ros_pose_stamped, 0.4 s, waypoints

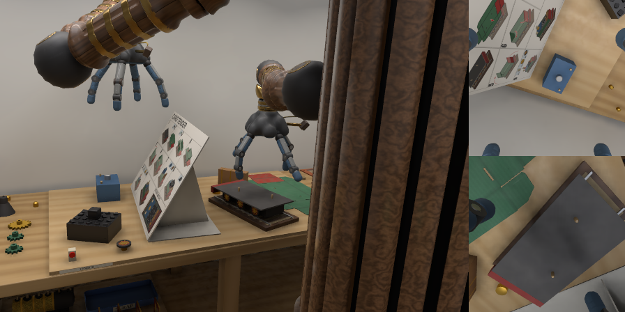R 550 160 140, 0 0 -100, -53 84 0, 158, tips 0 -89 179, 144 0 159, 0 89 179, -145 0 158. L 610 571 325, 0 0 -100, -100 7 0, 195, tips 0 110 179, 110 0 179, 0 -110 179, -110 0 179. Base. Camera -605 331 479, 97 -7 -25, -6 -100 5
right_pose: {position: {x: 0.5499, y: 0.1600, z: 0.1402}, orientation: {x: 0.278, y: -0.960, z: 0.001, w: 0.001}}
right_gripper: {position: 0.1576}
right_thumb: {thumb_x: 0.0000, thumb_y: -0.0886, thumb_z: 0.1787}
right_index: {index_x: 0.1441, index_y: 0.0000, index_z: 0.1593}
right_middle: {middle_x: 0.0000, middle_y: 0.0886, middle_z: 0.1790}
right_ring: {ring_x: -0.1450, ring_y: 0.0000, ring_z: 0.1576}
left_pose: {position: {x: 0.6105, y: 0.5712, z: 0.3248}, orientation: {x: 0.681, y: -0.732, z: -0.001, w: 0.001}}
left_gripper: {position: 0.1954}
left_thumb: {thumb_x: 0.0000, thumb_y: 0.1098, thumb_z: 0.1788}
left_index: {index_x: 0.1098, index_y: 0.0000, index_z: 0.1788}
left_middle: {middle_x: 0.0000, middle_y: -0.1098, middle_z: 0.1788}
left_ring: {ring_x: -0.1098, ring_y: 0.0000, ring_z: 0.1788}
base: {forward: 0.0000, left: 0.0000, turn_left: 0.000}

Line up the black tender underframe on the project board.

right_pose: {position: {x: 0.5347, y: 0.1909, z: 0.1080}, orientation: {x: 0.303, y: -0.953, z: -0.002, w: 0.000}}
right_gripper: {position: 0.1582}
right_thumb: {thumb_x: 0.0000, thumb_y: -0.0889, thumb_z: 0.1786}
right_index: {index_x: 0.1466, index_y: 0.0000, index_z: 0.1568}
right_middle: {middle_x: 0.0000, middle_y: 0.0890, middle_z: 0.1789}
right_ring: {ring_x: -0.1456, ring_y: 0.0000, ring_z: 0.1581}
left_pose: {position: {x: 0.6106, y: 0.5712, z: 0.3249}, orientation: {x: 0.681, y: -0.732, z: 0.000, w: 0.001}}
left_ring: {ring_x: -0.1099, ring_y: 0.0000, ring_z: 0.1788}
base: {forward: 0.0000, left: -0.0001, turn_left: 0.000}
